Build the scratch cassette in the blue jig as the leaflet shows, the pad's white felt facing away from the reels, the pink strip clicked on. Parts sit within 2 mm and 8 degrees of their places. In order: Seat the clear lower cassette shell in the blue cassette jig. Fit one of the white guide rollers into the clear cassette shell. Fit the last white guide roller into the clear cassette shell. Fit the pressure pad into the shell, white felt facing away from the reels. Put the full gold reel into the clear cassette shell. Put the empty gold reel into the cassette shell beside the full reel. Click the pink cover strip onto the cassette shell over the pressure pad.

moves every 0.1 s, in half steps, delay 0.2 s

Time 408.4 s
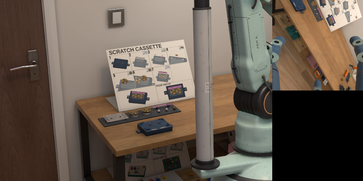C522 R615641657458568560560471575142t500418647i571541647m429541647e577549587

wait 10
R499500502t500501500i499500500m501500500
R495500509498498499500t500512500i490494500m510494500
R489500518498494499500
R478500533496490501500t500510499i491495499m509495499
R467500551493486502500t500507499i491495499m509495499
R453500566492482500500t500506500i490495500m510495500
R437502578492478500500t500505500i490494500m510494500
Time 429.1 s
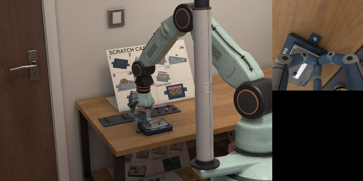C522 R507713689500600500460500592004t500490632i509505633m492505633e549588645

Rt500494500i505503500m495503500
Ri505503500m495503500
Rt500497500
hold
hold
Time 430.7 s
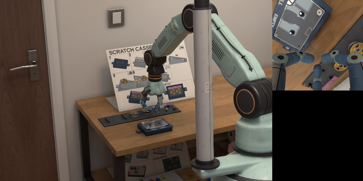C522 R522707710500600499452501588017t500484632i514508633m486508633e557590652

R549510570500494500500
R537514554500494500500
R524516534502496499500
R512514516
R504506507
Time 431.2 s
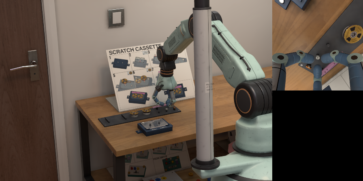C522 R535710729500600499446501584017t500484632i514508633m486508633e563600662

R501502502
hold
hold
R498504499
R497508497
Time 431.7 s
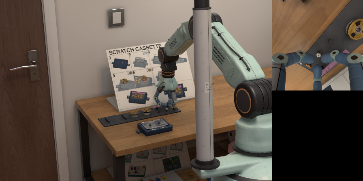C522 R536711730501600500446500584017t500484632i514508633m486508633e564602663

R497512497
R496514499
R498512499
R500508500
R500506500
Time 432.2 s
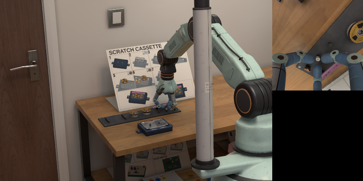C522 R535714730501600500446500584017t500484632i514508633m486508633e563603663

R500504500
hold
hold
Rt500505500i495497499m504497500
hold
Rt500505500i495497500m504498500
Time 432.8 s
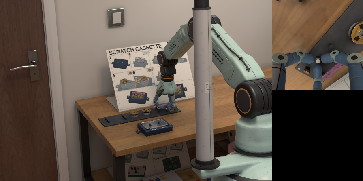C522 R535715730501600500446500584017t500484632i514508633m486508633e563604664

Rt500504500i496497500m505498500
Rt500504500i496497500m505498500
Rt500504500i499500500m501500500
R500502500t500500499i498499498m502499498
hold
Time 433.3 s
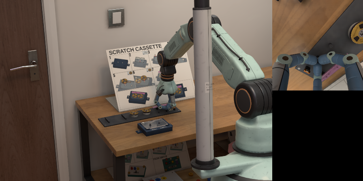C522 R535715730500600500446500584004t500491633i509505634m491505634e563604663

Rt500500499i498498498
Ri498499499
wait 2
R500494500
R499484496
R495472482
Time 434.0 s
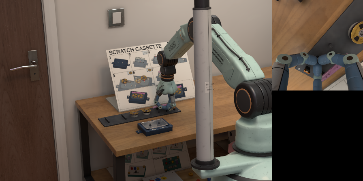C522 R535715730501600500446500584004t500490632i509505633m491505633e563604664

R489466464500498500500
R484468439
R479474419
R477484411498498501500
R475494410
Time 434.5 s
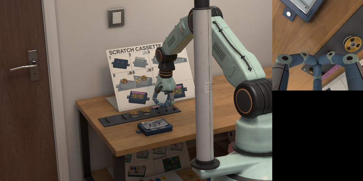C522 R532708719500600501445500584004t500490632i509505633m491505633e563594658

R480504424
R485510442
R491514464500498500500
R495514482
hold
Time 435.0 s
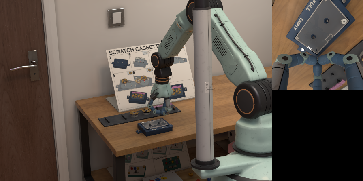C522 R527708699500600500444500583004t500490632i509505633m491505633e560583648

hold
hold
R500504500
R501508498
R499512498t500501499
R499512498
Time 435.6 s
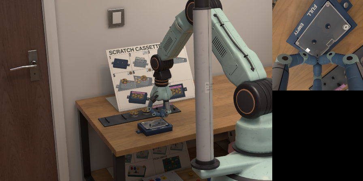C522 R527709698500600500444500583004t500490632i509505633m491505633e559583648

R500510500
R500508500
R500506500500502500500
hold
hold
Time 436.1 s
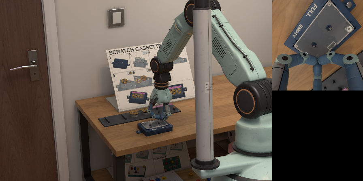C522 R526712697500600500444500583004t500490632i509505633m491505633e559585649

hold
Rm501500500
Rt500500501i499500500m501500500
Rt500498500i502501500m498501500
Rt500495500i504502500m496502500
Rt500494500i506503500m495503500
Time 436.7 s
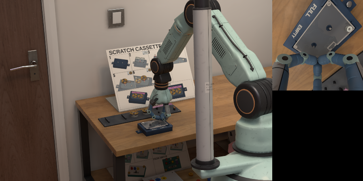C522 R526713697500600500445500583004t500490632i508505633m491505633e559585649

hold
Ri503502500
Rt500499500
hold
hold
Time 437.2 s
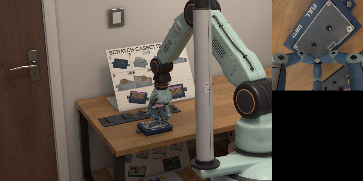C522 R526713697500600500445500583015t500484633i514507633m486508633e559585649

R501494502500498500500
R503486505500496500500
R508482517500490500500
R513484528500482500500
R520488541500474500500
R523490550501468498500
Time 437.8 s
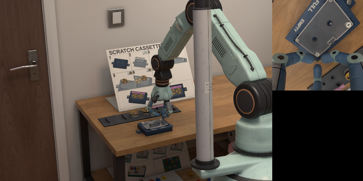C522 R528710700500600500440500580017t500484632i515508633m486508633e560584649

R525492553501466498500
R525496553500464500500
R525500553500464500500
R524500554502466499500
R526502555502466499500
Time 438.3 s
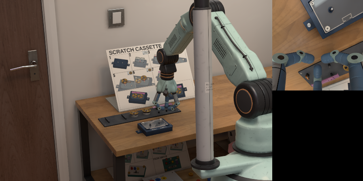C522 R534708713500600499418500557017t500484632i515508633m486508633e563588654

R527502553500466500500
R525506553500466500500
R523508552502468499500
R519510545502472499500
R516512533502478501500
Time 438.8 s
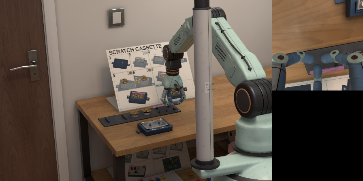C522 R541708728500600499404500528017t500484632i515508633m486508633e567596661

R511514522502484501500
R507512512
R503508505500498500500
hold
hold
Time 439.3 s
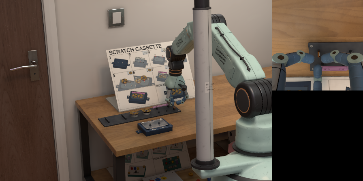C522 R544712735500600500401500513017t500484632i515508633m486508633e568603665

R498504499500498500500
R496508499
R494512498
R496514499500498500500
R498512499
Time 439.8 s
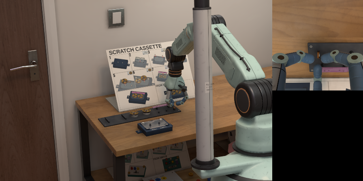C522 R544713735500600500401500511017t500484632i515508633m486508633e568604666

R500510500
R500506500
hold
R500502500
hold
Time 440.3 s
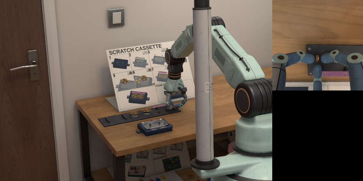C522 R544715735500600499401500510017t500484632i515508633m486508633e568606666

R500500500
hold
Rt500505500i495498500m505497500
hold
Rt500505500i495498500
Rt500504500i495497500m505497500
